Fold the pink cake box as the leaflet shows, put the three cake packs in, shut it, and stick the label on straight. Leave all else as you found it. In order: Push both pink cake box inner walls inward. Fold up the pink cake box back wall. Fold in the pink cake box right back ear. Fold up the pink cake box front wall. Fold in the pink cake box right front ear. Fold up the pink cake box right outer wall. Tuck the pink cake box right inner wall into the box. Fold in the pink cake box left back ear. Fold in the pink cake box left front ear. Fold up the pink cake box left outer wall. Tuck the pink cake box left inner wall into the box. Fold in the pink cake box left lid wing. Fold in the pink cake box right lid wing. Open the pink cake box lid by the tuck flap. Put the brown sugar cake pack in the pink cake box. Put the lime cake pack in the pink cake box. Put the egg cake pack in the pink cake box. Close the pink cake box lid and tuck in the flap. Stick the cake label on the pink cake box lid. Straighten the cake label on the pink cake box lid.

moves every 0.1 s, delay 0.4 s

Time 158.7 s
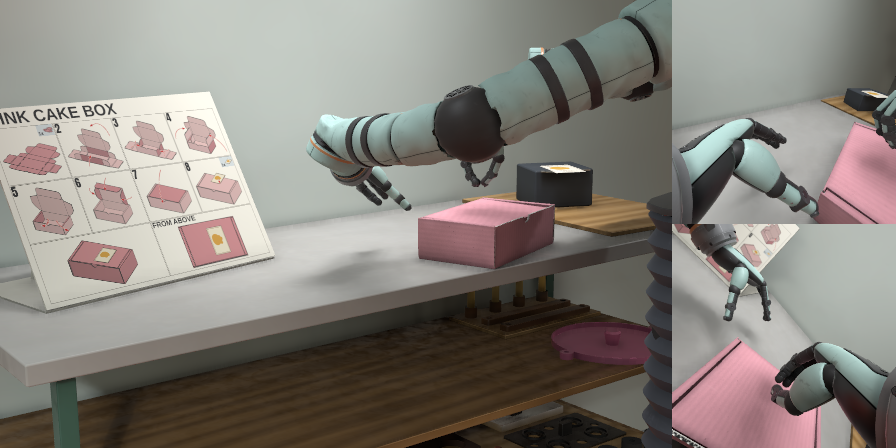C512 R560572667494600493425500567007t514534600i517551603m503556603e632532708 L523578663567568529539501408078t513507604i518418606m503415605e543538569

R502498499e502512495
Re507533486
Re511544477
Re512545471
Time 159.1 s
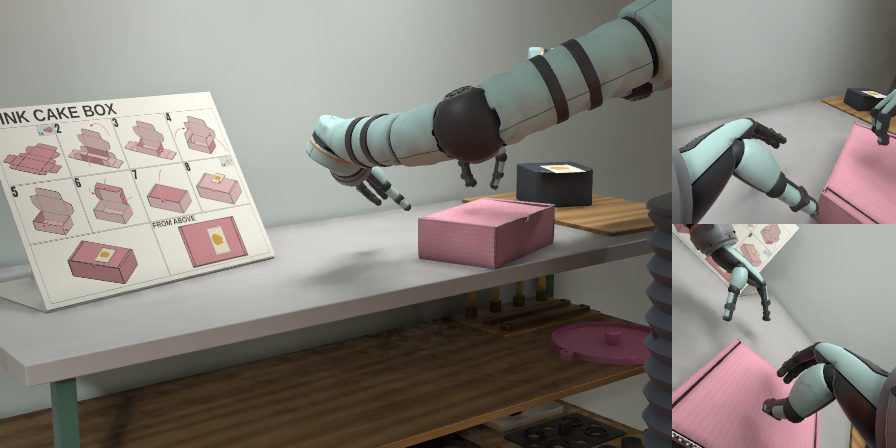C512 R560572667495600493425500567033t513517604i517562605m503563605e632532708 L523579663567568529539501408078t513507604i518418606m503415605e543538569

R502499500501500501500e511540466
Re510535463
R502499500e507522472
Re503509487
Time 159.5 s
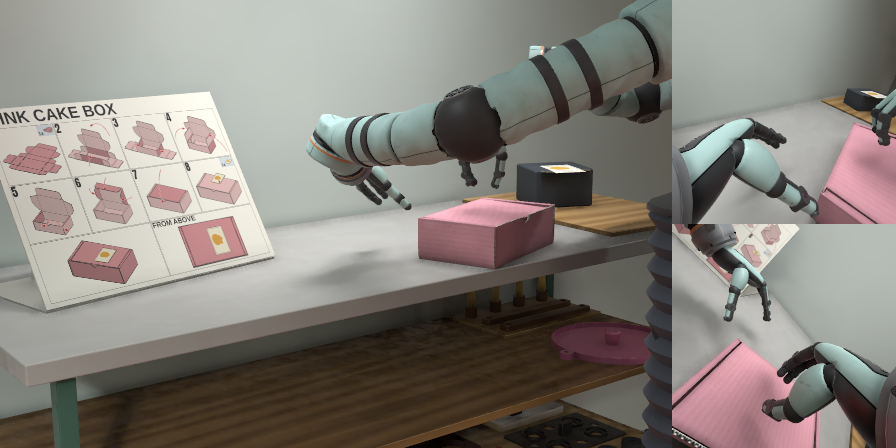C512 R560572667495600493425501567034t513516604i517562605m503563605e635544703 L523578663567568529539501408078t513507604i518418606m503415605e543538569

hold
R501499500
hold
R503498502501501500500 Lt500497500i500497499m500502500
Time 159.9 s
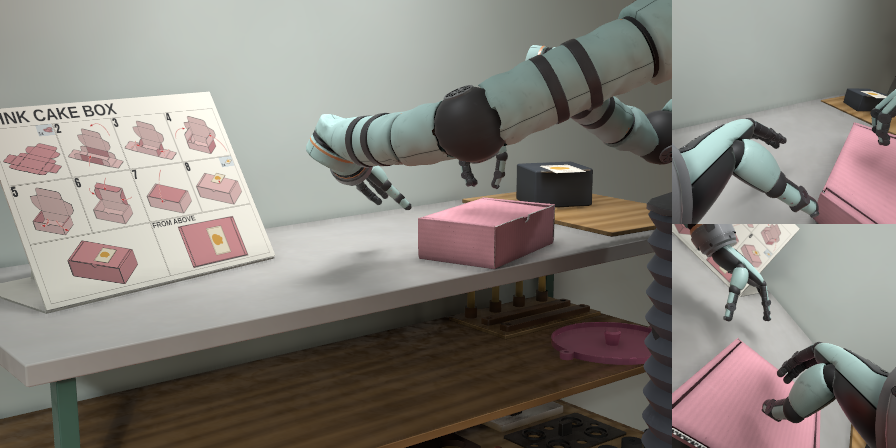C512 R560572667495600493425501566034t513516604i517562605m503563605e639559689 L523578663567568529539501408078t513507604i518418606m503415605e543538569

R512497513505505502500 L504496498500499501500t500495500i500500499m500504500
R522497524510509505500 L507493496500497502500t500495500i500500499m500504500
R526497529512511505500e519512510 L509492495500496502500t500496500i500499499m500504500
R527497531512511505500e519510511 L509493495500497501500t500496500m500505500
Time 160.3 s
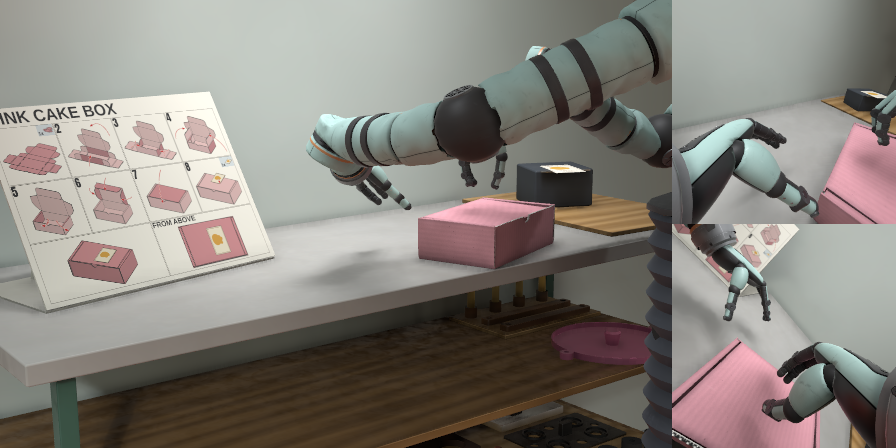C512 R560572667494600493425500567034t513516604i517562605m503563605e640559688 L523578663567568529539501408078t513507604i518418606m503415605e543538569

R526497531513511505500e520510511 L508493496500497501500t500495500i500497498m500505500
R525497531513511505500e519509511 L508493496500496502500i500492498m500505500
R525497531512512505500e519507511 L508493495500496502500t500496500m500505500
R526498530512512505500e520506512 L508492495500497502500t500496500m500505500
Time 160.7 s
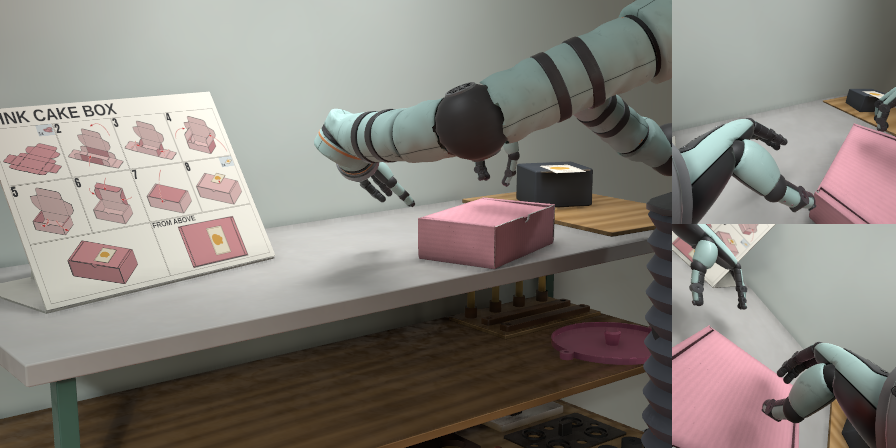C512 R567571676489599507434488574034t513516604i517562605m503563605e646564690 L525577661564570532543502410069t513501605i518421607m503419605e543537564

R526498530513511505500e520504513 L508492495500497502500t500496500m500505500e499490490
R525498531513511505500e520503514 L509493496500496501500t500496500m500505500e499490490
R525499531513511505500e521501515 L509493497500497502500t500496500m500505500e500491492
R526499531513511505500e521500515 L509494497500497502500t500496500m500505500
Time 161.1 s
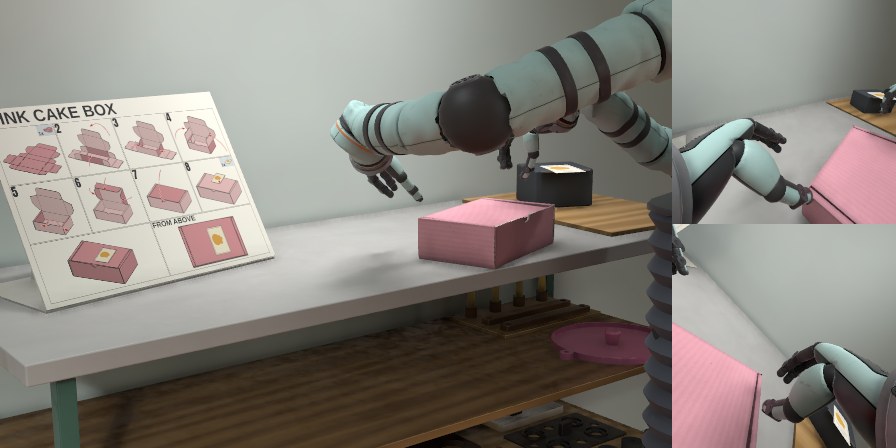C512 R577570689484596524447471579034t513516604i517562605m503563605e655568695 L528575660561571535547503412063t513497605i517418606m503424605e544534558

R526500531513511505500e522499516 L509493497500497502500t500496500m500505500
R525502531514510505500 L510493497500498503500t500496500m500505500
R526503531514509505500 L510494499500499504500m500505500
R526505531514508505500e527499511 L511495501500499505500t500497500m500505500
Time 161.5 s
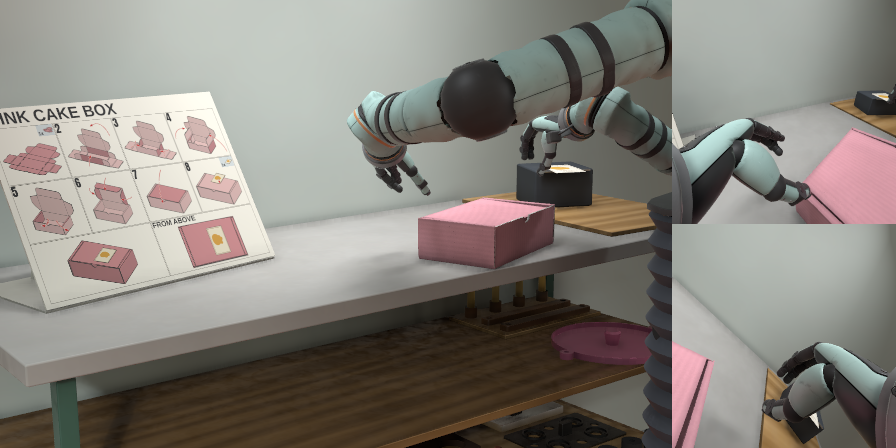C512 R589570704482586547465450579034t513516604i517562605m503563605e665570701 L531572658556573538552504415058t513492605i518413605m503431605e543529553

R526509531515507504500e527497512 L513495504499500506500t500497500m500506500
R527513530515505504500e527493515 L514497506499502507500t500497500m500506500
R527517529516502504500e528493512 L515498509499504509500t500497500m500506500
R525519527516501503500e526495507 L515499510498504509500t500497500m500506500
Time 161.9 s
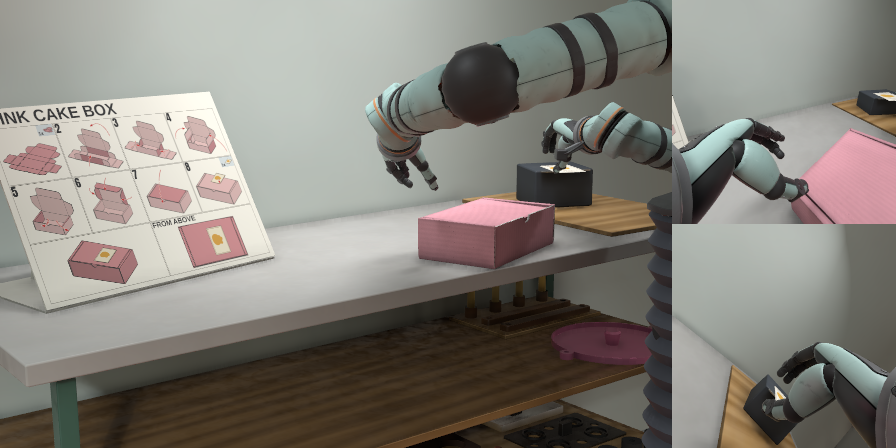C512 R600570719484573566482432571034t513516604i517562605m503563605e676569708 L535570657551576540555507417050t513488605i518413605m504437606e543525550

R515511516509500501500e514498503 L510499507498503506500t500497500m500506500
R505503504e504499501 Lt500497500m500506500
R501499499500500500500 Lt500497500m500506500
Lt500497500m500506500
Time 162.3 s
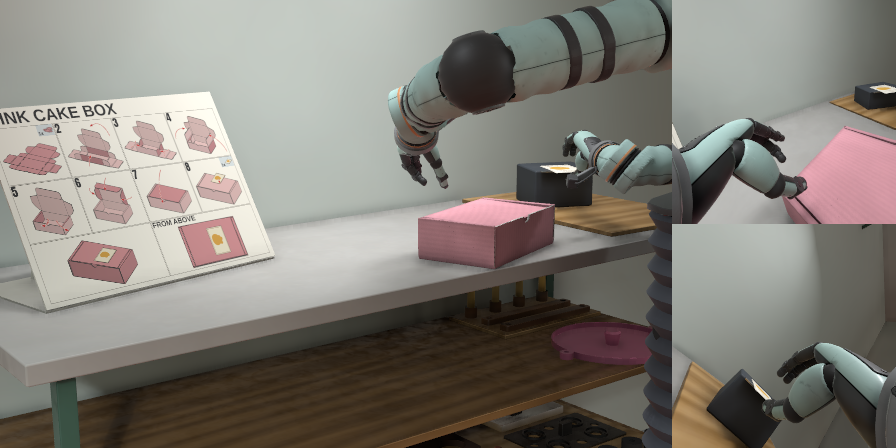C512 R612576733486554583491416553034t513516604i517562605m503563605e689567713 L540569659543581538552512416044t513485605i518413605m504443606e542522551

Lt500497500m500506500
Lt500496500m500506500
Lt500496500
Lt500496500m500503499
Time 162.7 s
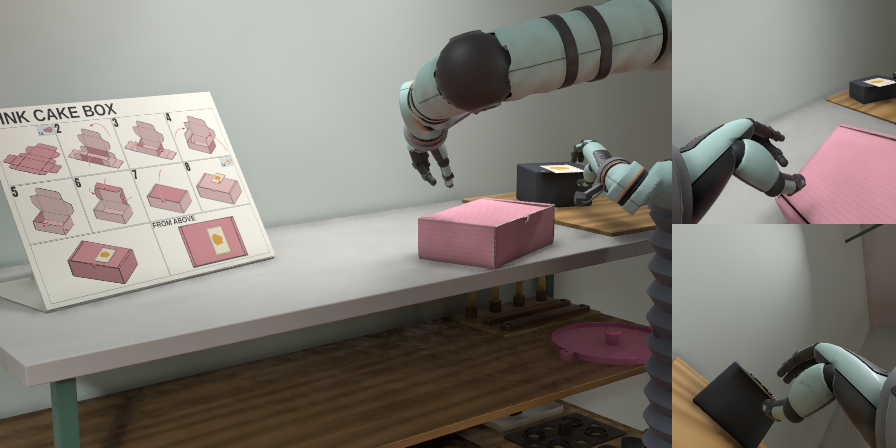C512 R616579737485547587492412546034t513516604i517562605m503563605e693566714 L542569661540584536549513414037t513482605i518413605m504450606e542522553

Lt500496500
Lt500496500
Lt500496500
Lt499496500
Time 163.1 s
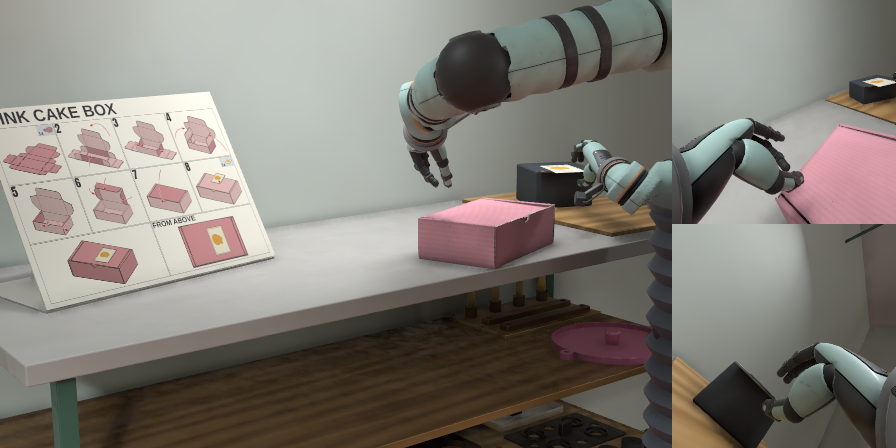C512 R616579737485547587492412546034t513516604i517562605m503563605e693566714 L542569661540584536549513414030t513478605i518413605m504457606e542522553

Lt499496500
Lt500496500
Lt500496500
Lt500495500
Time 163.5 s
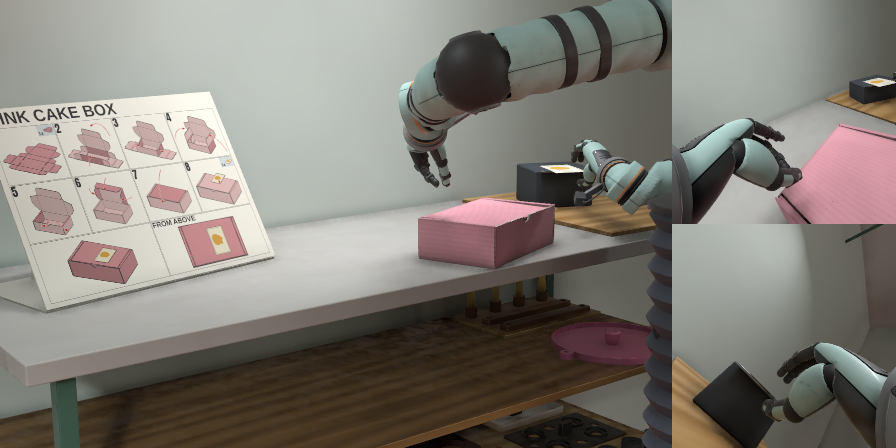C512 R615579737485547587492412546034t513516604i517562605m503563605e693566714 L542569661540584536549513414025t513474605i518413605m504459605e542522553

hold
Lt500495500
Lt501495498i500504501m500502499
Lt500498499i500501500m500500501
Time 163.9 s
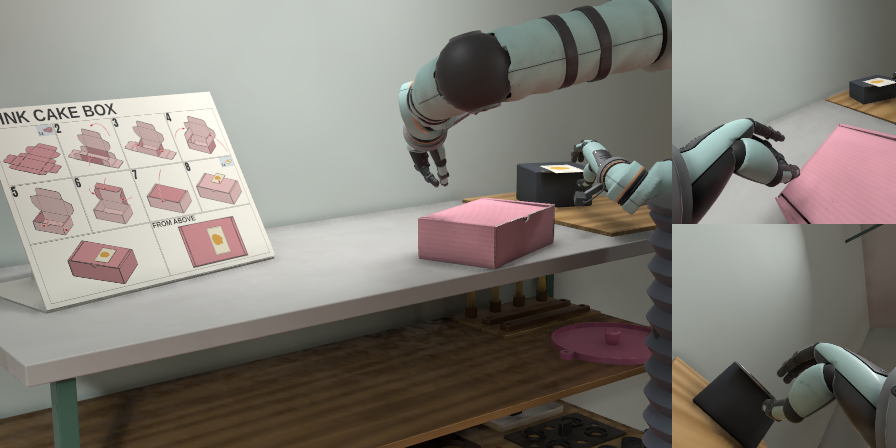C512 R615579737485547587492412546034t513516604i517562605m503563605e693566714 L542569661540584536549513414020t513469605i518413605m504459605e542522553

Lt500498500i500504500m500500501
Li500504499m500499500
Li500505500m500500499
Li500505500
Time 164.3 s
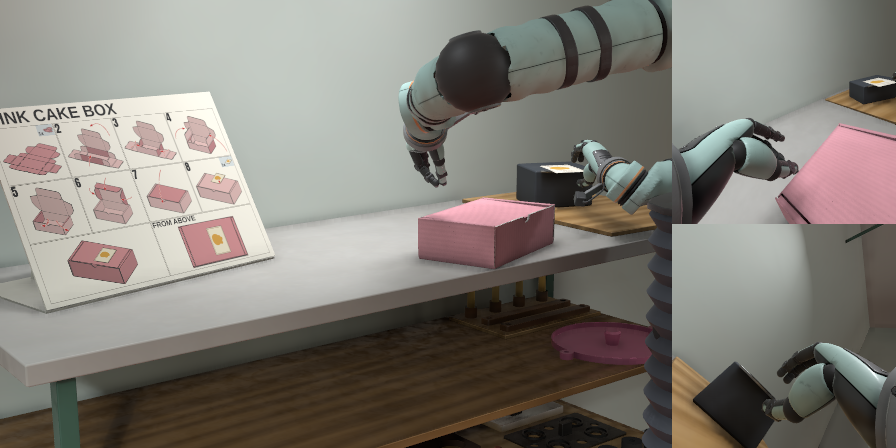C512 R615579737485547587492412546034t513516604i517562605m503563605e693566714 L542569661540584536549513414016t513465605i518414605m503458605e542522553

Li500506500
hold
Li500505500
Li500505500
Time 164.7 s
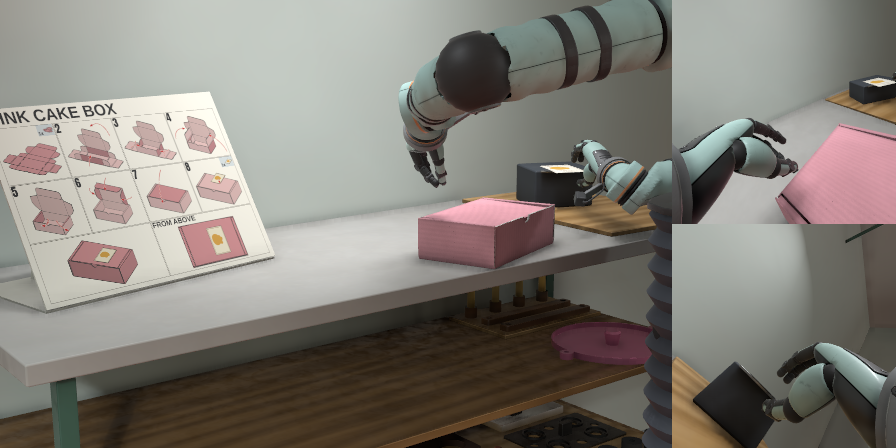C512 R615579737485547587492412546034t513516604i517562605m503563605e693566714 L542569661540584536549513414012t513464605i517420605m503458605e542522553

Li500506500
Li500505500
Li500505500
Li500505500
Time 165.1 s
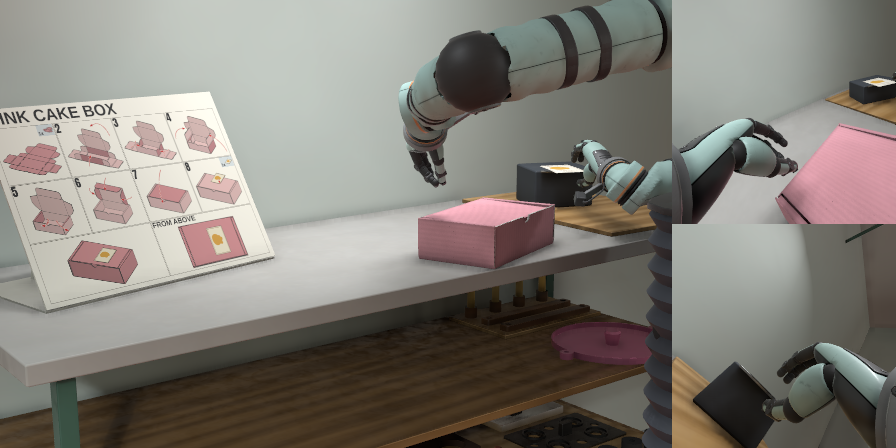C512 R615579737485547587492412546034t513516604i517562605m503563605e693566714 L542569661540584536549513414009t513463605i517426605m503458605e542522553

R500499503 Li500505500
R499500510 Li500505500
R498501515 Li500505500
R498501516500500501500 Li500505500
